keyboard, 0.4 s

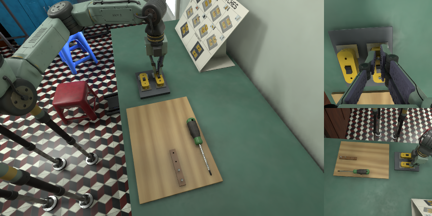R -32 496 575, -1 100 -1, 99 1 16, 9. Camera 552, -2 81 59, 100 2 0

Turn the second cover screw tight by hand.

> a4 s4 q50 j1 z12
